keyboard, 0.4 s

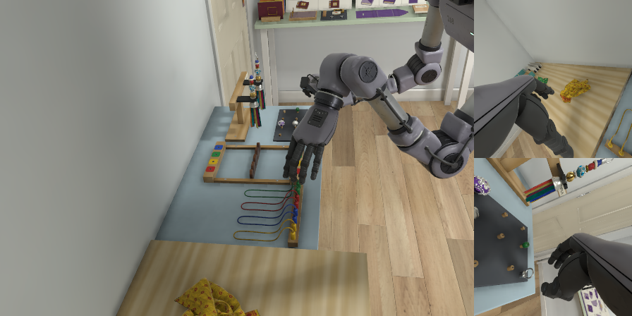R 224 856 1587, 23 82 53, -69 -25 68, 37, tips 15 20 124, 23 71 126, 5 71 125, -11 40 66, -27 38 59. L 87 605 809, -9 100 -1, 61 7 79, 96, tips 15 12 123, 26 -105 124, 5 -106 125, -16 -106 122, -40 -102 103. Base. Camera 934, -7 58 81, 99 11 0

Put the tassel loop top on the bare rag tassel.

R> d7 f8 s1 k15 e17 j11 x10 thumb 0 3 0 index 0 -4 0 middle 0 -3 0
